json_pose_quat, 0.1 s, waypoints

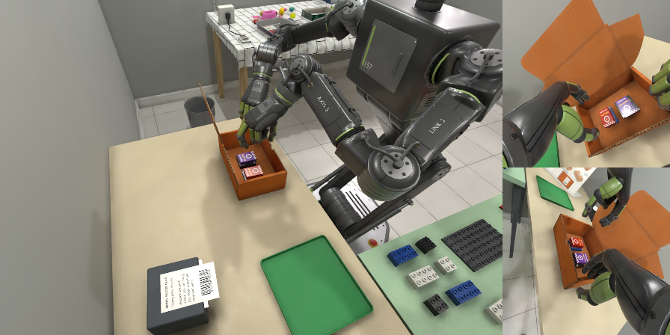R 420 -126 870, 9 10 -99, 62 77 13, 30, tips 15 24 125, 21 69 125, 4 68 124, -12 70 122, -27 72 109. L 479 32 933, 0 1 -100, -100 2 0, 60, tips 15 -9 124, 24 -84 125, 6 -84 125, -10 -40 66, -21 -39 60. Base. Camera 683 554 1415, -23 -65 -73, -94 33 1
{"right": {"position": [0.420, -0.126, 0.870], "rotation": [0.025, 0.331, 0.942, 0.060], "gripper": 0.030, "thumb": [0.015, 0.024, 0.125], "index": [0.021, 0.069, 0.125], "middle": [0.004, 0.068, 0.124], "ring": [-0.012, 0.070, 0.122], "little": [-0.027, 0.072, 0.109]}, "left": {"position": [0.479, 0.032, 0.933], "rotation": [0.003, -0.700, 0.714, 0.002], "gripper": 0.060, "thumb": [0.015, -0.009, 0.124], "index": [0.024, -0.084, 0.125], "middle": [0.006, -0.084, 0.125], "ring": [-0.010, -0.040, 0.066], "little": [-0.021, -0.039, 0.060]}, "base": [0.000, 0.000, 0.000]}

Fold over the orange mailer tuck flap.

{"right": {"position": [0.419, -0.128, 0.860], "rotation": [0.018, 0.334, 0.941, 0.051], "gripper": 0.031, "middle": [0.004, 0.073, 0.128], "little": [-0.027, 0.073, 0.109]}, "left": {"position": [0.479, 0.032, 0.937], "rotation": [0.002, -0.701, 0.713, 0.000], "gripper": 0.058, "thumb": [0.015, -0.011, 0.124], "index": [0.024, -0.082, 0.125], "middle": [0.006, -0.082, 0.125], "ring": [-0.010, -0.040, 0.065]}, "base": [0.000, 0.000, 0.001]}
